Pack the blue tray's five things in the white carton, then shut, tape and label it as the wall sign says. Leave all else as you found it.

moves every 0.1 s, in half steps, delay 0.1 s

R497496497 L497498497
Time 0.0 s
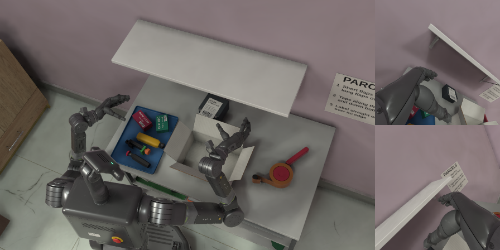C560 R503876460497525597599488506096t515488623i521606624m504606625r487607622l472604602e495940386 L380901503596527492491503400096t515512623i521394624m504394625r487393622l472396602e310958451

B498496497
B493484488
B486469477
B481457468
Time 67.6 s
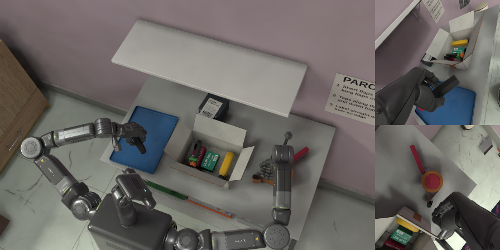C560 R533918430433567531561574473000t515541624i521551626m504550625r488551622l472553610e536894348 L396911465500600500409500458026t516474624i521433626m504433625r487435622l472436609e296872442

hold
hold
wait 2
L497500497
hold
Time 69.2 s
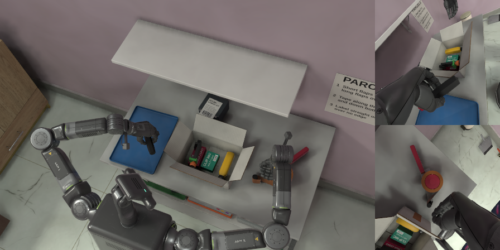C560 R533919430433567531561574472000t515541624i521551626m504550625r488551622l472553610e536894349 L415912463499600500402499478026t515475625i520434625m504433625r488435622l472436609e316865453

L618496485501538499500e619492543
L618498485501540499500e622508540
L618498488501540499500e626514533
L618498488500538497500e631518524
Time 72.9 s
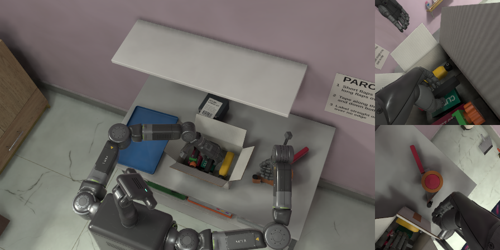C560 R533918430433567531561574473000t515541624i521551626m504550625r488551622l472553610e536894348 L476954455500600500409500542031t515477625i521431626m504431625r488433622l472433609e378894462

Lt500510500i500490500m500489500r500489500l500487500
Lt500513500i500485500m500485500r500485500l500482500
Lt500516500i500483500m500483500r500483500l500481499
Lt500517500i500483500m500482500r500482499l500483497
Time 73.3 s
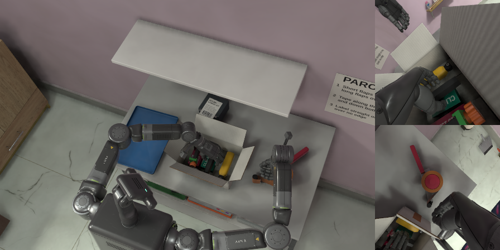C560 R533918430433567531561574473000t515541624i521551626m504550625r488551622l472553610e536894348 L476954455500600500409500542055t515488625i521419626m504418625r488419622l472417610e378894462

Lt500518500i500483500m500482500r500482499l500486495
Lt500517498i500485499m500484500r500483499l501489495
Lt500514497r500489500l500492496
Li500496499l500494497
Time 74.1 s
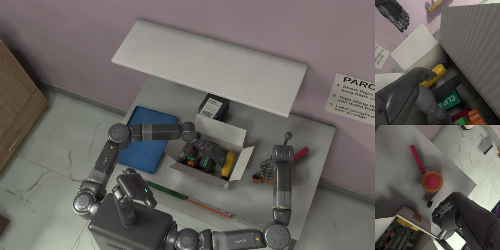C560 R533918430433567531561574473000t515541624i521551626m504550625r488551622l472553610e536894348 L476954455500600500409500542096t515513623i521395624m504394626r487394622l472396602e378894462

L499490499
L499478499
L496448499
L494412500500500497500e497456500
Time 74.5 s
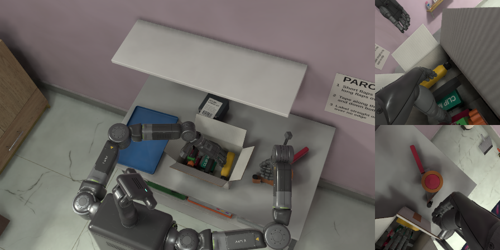C560 R533918430433567531561574473000t515541624i521551626m504550625r488551622l472553610e536894348 L476952455499600500409499542096t515513623i521395624m504393625r487394622l472396602e378892462

L489388506498500496500e487442499
L481382515498500493500
L464386532495498487500
R496502499 L449394546494498483500
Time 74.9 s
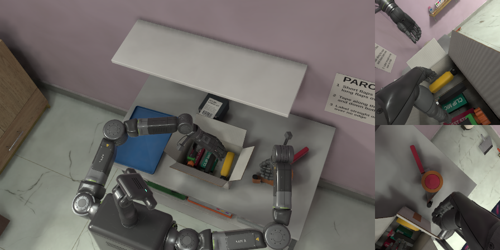C560 R533918429433567531561574473000t515541624i521551626m504550625r488551622l472553610e536893348 L474932457503600499409503542096t515513623i521395624m504393625r487393622l472396602e373883463

R482524499502500504500 L437402556491496480500
R467548497503500508500 L432410555491496478500e425494512
R459562497505500510500 L427424552486496468500e408516513
R458558499503500508500 L422440551482494455500e391546511
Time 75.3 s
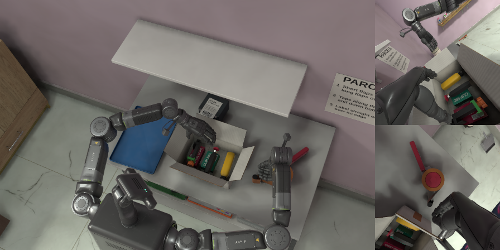C560 R529925430430564532559577473000t515541624i521551626m504550625r488551622l472553610e536896345 L463914467517598494410518539096t515513623i521395624m504393625r487393622l472396602e357882465

R458550504 L414458551477492446500e381580507
R459538511 L414470548477492443500e391590496
R469524509501500501500 L435484532483494457500
R483510506 L462490517489496473500
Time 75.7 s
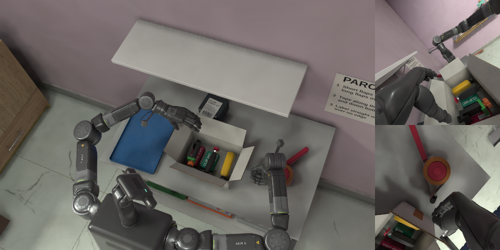C560 R522934431429562533556578474000t515541624i521551626m504550625r488551622l472553610e536898344 L449905476549585483420552530096t515512623i521394624m504393625r487393622l472396602e336897465

L486496503
R499500499
hold
hold
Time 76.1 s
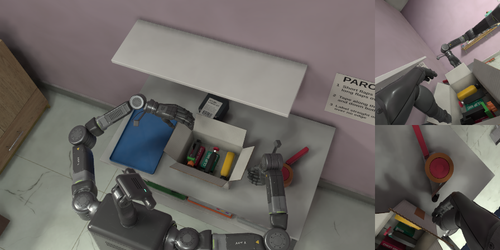C560 R521935431428561533556579475000t515541624i521551626m504550625r488551622l472553610e536899344 L446905478556581481424559528096t515512623i521394624m504393625r487393622l472396602e334899465

hold
hold
hold
L500498497
hold
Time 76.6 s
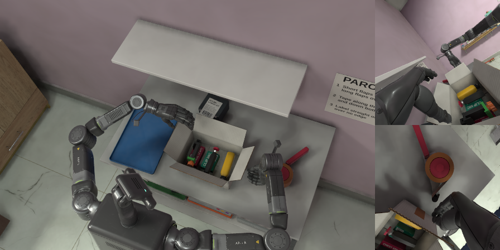C560 R520935431428561533556579475000t515541624i521551626m504550625r488551622l472553610e536899344 L446905478555581480424559528096t515512623i521394624m504393625r487393622l472396602e334899465

L498498496
hold
hold
R499498499
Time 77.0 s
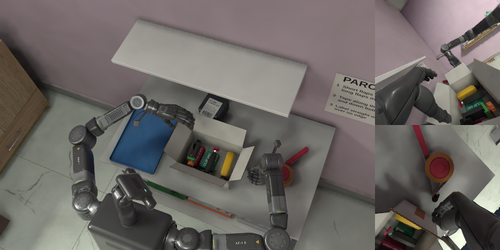C560 R521935431428561533556579475000t515541624i521551626m504550625r488551622l472553610e536899344 L447905477555581480424559528096t515512623i521394624m504393625r487393622l472396602e334899465

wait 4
Li500498499
Lt500506498i500492497m500496499r500498499l500499500
Lt500514493i500485491m500488493r500491495l499495497
Lt501521487i500478485m500485490r500487492l499491494
Lt501518486i500485488m500485488r500480485l498484486
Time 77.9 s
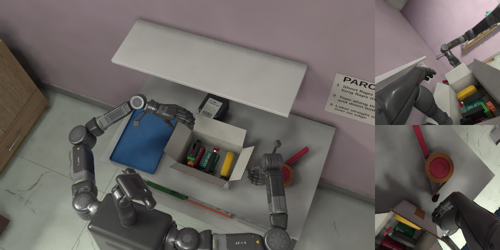C560 R521935431428561533556579475000t515541624i521551626m504550625r488551622l472553610e536899344 L447905477555581480424559528096t516526617i521380616m504383619r487386617l471391599e334899465

Lt497510490i500490491m500490492l498484485
Lt499504495m500491493
Lr500495496
Ll499497496
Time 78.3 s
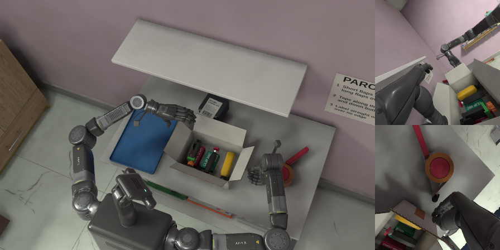C560 R521935431428561533556579475000t515541624i521551626m504550625r488551622l472553610e536899344 L447905477555581480424559528096t515536607i521371607m504371609r487371605l470377586e334899465

R493500502 L490512502
R487504505 L480538506
R485506508 L473560511
L475564509
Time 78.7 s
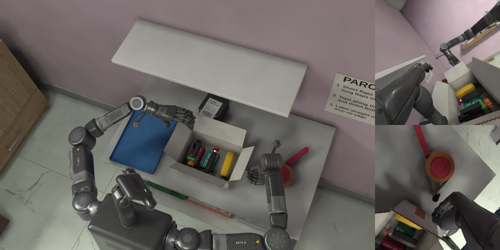C560 R519936432428561533556579475000t515541624i521551626m504550625r488551622l472553610e536899345 L444911478555581480424559528096t515536607i521370607m504370608r487369604l470377586e332903464

L490556502e493528496
L511548491e506520500
L525542485
L532540483
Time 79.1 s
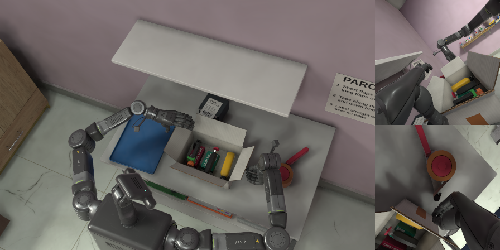C560 R519936433428561533556579475000t515541624i521551626m504550625r488551622l472553610e536899345 L445921478555581480424559527096t515536607i521370607m504370608r487369604l470377586e332908464

R493486502498500496500 L532520483500500503500
R480468506497500492500 L532490483503500506500
R469452512495500487500 L536462482503500508500
R462450514495500487500 L542460479505500510500
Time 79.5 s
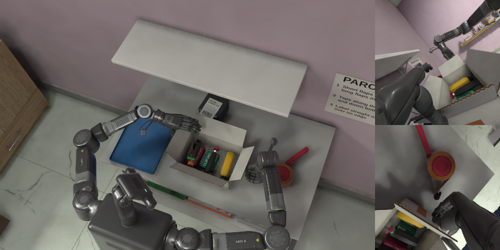C560 R516932434431565532559576473000t515541624i521551626m504550625r488551622l472553610e536898348 L452922475553583481422556528096t515536606i521370607m504370608r487369604l470377586e337906465

R457456517495500487500 L549466474503500511500e547452511
R450464521494500489500 L554474474505500510500e553454508
R446472523493500488500 L556482473505500510500
R441480525494500486500 L557492471505500510500
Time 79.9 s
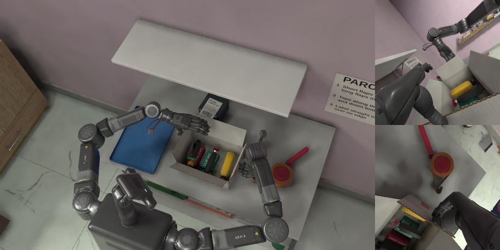C560 R508925438437572529565570470000t515542624i521551626m504550625r488551622l472553610e535895357 L462917470547587483418550530096t515536606i521370607m504370608r487369604l470377586e347898467

R439490525495500487500 L560508471505500513500
R440500523495500487500 L561520470505500515500t500500499
R443510523495500487500e485490551 L560534471508498521500e573470495
R444520522495500487500e485482549 L557546471511498527500e579466489
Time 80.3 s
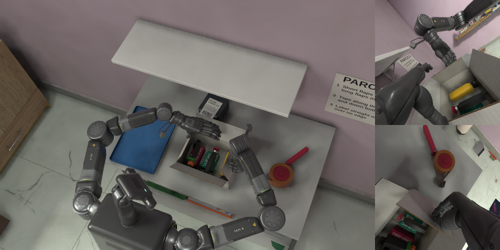C560 R498925442443578527571563468000t515542624i521552626m504550625r488551622l472553610e532894367 L473921465537592486414539531096t515537605i521370607m504370608r487369604l470377586e360893466

R450528521494500489500t501507497i499494498m500498499e483484547 L552558474512500531500e584468483
R452536519494500489500t502519491i499487494m500494497e482494546 L546568477512500531500t500499501e586480479
R460544517493498488500t504529483i498481490m501491495 L538578480511500532500e583490476
R465550514494498486500t503523488i498485493m501493496 L526584486512500534500t500498502
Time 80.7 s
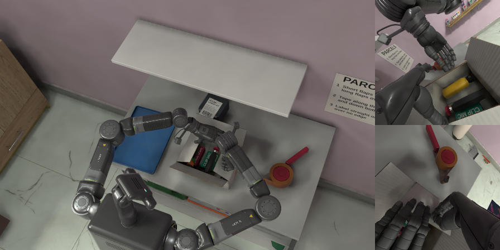C560 R490932446450583523576556465000t514545622i523550625m504549625r488551622l472553610e529892375 L482933461517598494407518533096t515537605i521370607m504370608r487369604l470377586e375888462

R475548509494500489500t502512494i498491496m500497498 L517574491511500529500
R483538506497500492500t501502498i499496498m499499499 L508556494509500520500
R490522502t500496501i498500500m499501500 L501532496505500510500t500498502
Ri499500500 L499514499
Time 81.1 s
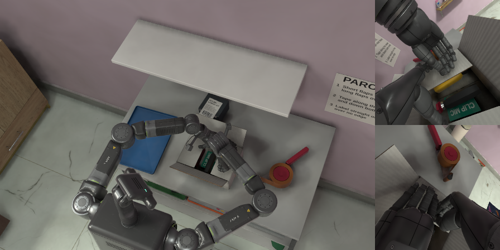C560 R487939448455587521579550464000t514544622i522550625m504549625r488551622l472553610e527894380 L484944460502600500406502534096t515537605i521370607m504369608r487369604l470377585e385889459

Rt500498500
Rt500499500 Lt500498502
hold
R501492496500502500500m500499500 Lm499502502
R511460477501508501500e512464473
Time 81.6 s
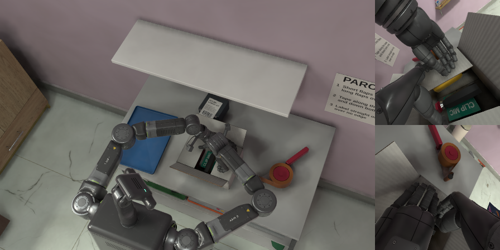C560 R487940447455587521579550464000t514542622i522550625m504550625r488551622l472553610e527894380 L484945461502600500406502534096t515537606i521370607m504369607r487369604l470377585e385889459

R517424453503512506500e521446448 Lt500498502
R508404430504518507500e523432431
R490412417503520508500e518452437 Lm499503502
R469422410504520507500t501501500e515464440 L496508499t499498502
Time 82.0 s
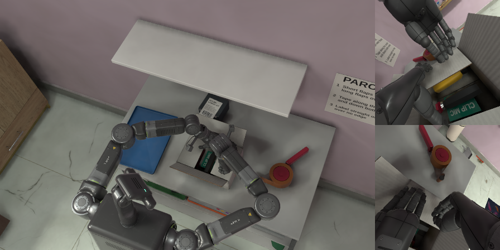C560 R488927438454585527574553458000t514542622i522551625m504550625r488551622l472553610e531884369 L484944460503600500406503534096t515537606i521370607m504368607r487369604l470376585e384889459

R454434405504520507500e511476447 Lm500503503
R443448403504520507500e508480453
R439470404503520508500e508488456 Lm500504503
R438504414503518508500e507496466 Lt500498502
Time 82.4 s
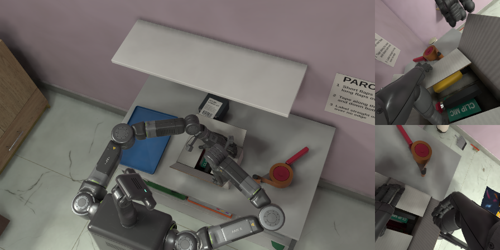C560 R480915421455581536565558451000t514542622i522551625m504550625r488551622l472553610e533880359 L484944460503600500406503534096t515536606i521370607m504368607r487369604l469376585e384889459

R441532431504516507500i499498500 Lm500505503
R456552459t501501500 Li501501500
R476558488500504503500 Lm500505504
R496560513t501502500
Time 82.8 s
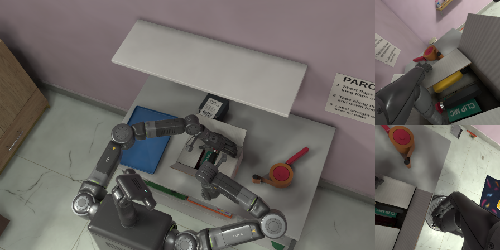C560 R471921410456579543558561447000t514542623i522551626m504550625r488551622l472553610e534882356 L484944460503600500406503534096t515536606i521370607m504368607r487369604l469376585e384890459

R508556527
R512530534 Lm500506504
R514502538499502499500 Lt500498501
R517474543497504497500
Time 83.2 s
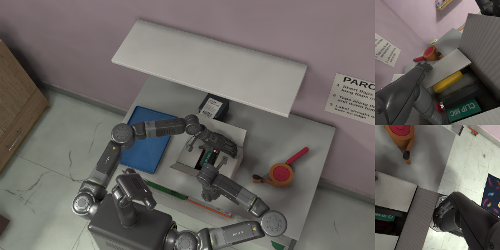C560 R472930415455579542558562446000t514542623i522551626m504550625r488551622l472553610e534886359 L484944460503600500406503534096t515536606i522371607m504369607r487369604l469376585e384889459

R520462549498506496500
R523464557498504496500 Lm499506504
R526472560498504496500e488484533
R528486564497506497500e488486533 Lm500507504
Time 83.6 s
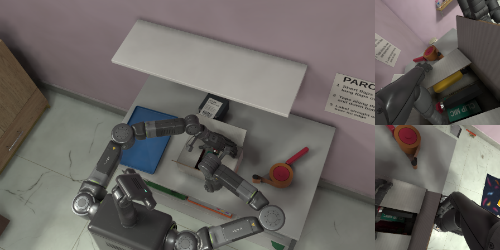C560 R476924424458581542558559444000t513542623i522551626m504550625r488551622l472553610e532883365 L484944460503600500406503534096t515536606i522371607m504369608r487369604l469376585e384889459

R528496564t502512496i499492497m501496498
R526512563497506497500t504524490i498485493m501493497
R526522563t505531484i498480490m501491495
R523536560498506496500
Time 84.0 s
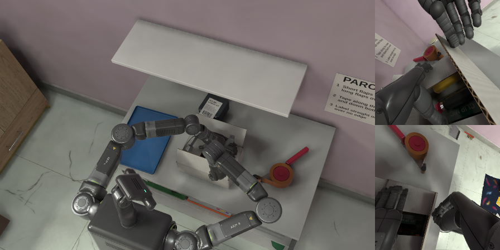C560 R482925436460582541556557440000t513546622i520551626m504550625r488551622l472553610e530883371 L484944460503600500406503534096t515536606i522371607m502369608r487369604l469376585e384889459

R522550553t506527485 Li499500500m503507504
R515558539498506496500
R511562529t506523487i500483492m501492495 Lm503507504
R506548517500504497500t504515492i500489495m501495497 Lt501498501
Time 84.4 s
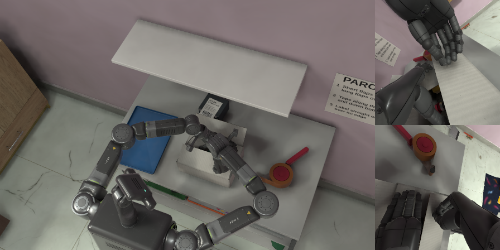C560 R486934445463583541556555438000t512547622i520550625m503550625r488551622l472553610e528887377 L484945461503600500406503533096t515536606i521371607m502369608r487369604l469376585e385889459

R502532507t503506496i502494497m501497498 Lm504508504
R499514501t503498500i503498500m500499500 Lt501498502
Rt501495501i501501501m500501501
Rt500497500 Lm503507504
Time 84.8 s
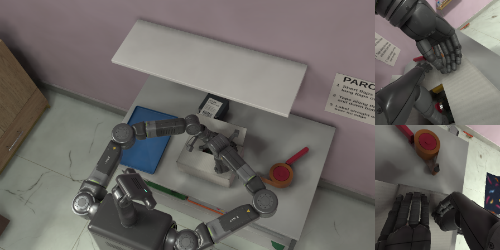C560 R487939447464584541555555437000t513544622i522549625m503549625r488551622l472553610e528888377 L484944461503600500406503533096t515536606i521371607m504370608r487369604l469376585e385889459

hold
Lt501499501
L492490500500500503500t500495505i500505505m501507506r500506505l502505506
Rm500501500 L483460503500498503500t500489509i500511509m500511509r500511509l502510511
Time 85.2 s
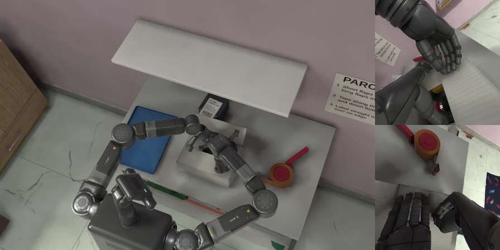C560 R487939447464584541555555437000t513541622i522548625m504549625r488551622l472553610e528888377 L484944461503600500406502534096t515536607i521371608m505371609r487370605l470377586e384889459

L471432514499488501500t500488509i500511509m499512509r500512510l502511511e469450507
L457416525500472497500t500491507i500511509m499511509r500512509l501511510
Ri501503501 L450418536498462496500t500494504i500510508m500511508r500512508l501511508
Rt501500500 L450424541500458494500i500512508m500512507r500513507l500510507
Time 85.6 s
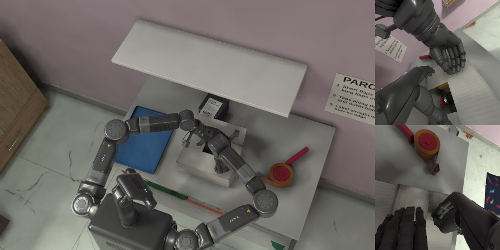C560 R487939447464584541555555437000t513541622i522548625m504549625r488551622l472553610e528888377 L477931465503600500402503519096t515523617i521384619m504386622r487385617l472391599e375878461

L458432545498456496500t500496502i500515506m500513503r500513504l500509506
L463440548500456494500t500495503i500516504m500513502r500512502l500508505e457440493
L471446552500456494500t500492504m500512500r500511500l501507503e467446488
L475452556500458494500t500492504i500509500m500512500r500513500l501508504e475450485
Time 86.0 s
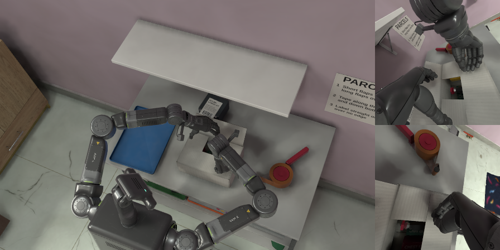C560 R487939447464584541555555437000t513541622i522548625m504549625r488551622l472553610e528888377 L470919474507600501401507490096t515517621i521403626m504402626r487401621l472403606e366867460

L481456561501456496500t500490504i500510500m500512500r500512500l500510503
L485460566501456496500t500489502i500511500m500505500r500506500l500505502
Rt500500499 L494470565503456494500t500490501i500505500m500505500r500505500l500504501
Rm500501501 L502490562503458494500t500490500i500504500m500503500
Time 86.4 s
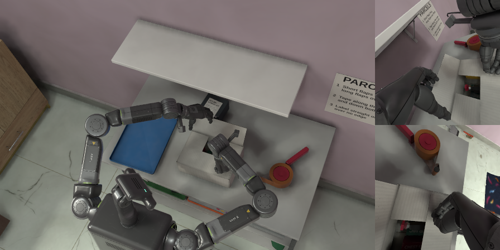C560 R487939447464584541555555437000t513541622i522548625m504549625r488551622l472553610e528888377 L468912486509599504408510462075t515504625i520414626m504412625r487412621l473411609e365859457

L512512558504458496500t500489500r500503500
L523528554504456496500t500495501i500503500m500502500
Rt500501500m500501500 L525540540504460496500t501481500i500510499m500506499e551514493
L518550522503468497500t500497500i501500500m500501500e538528503
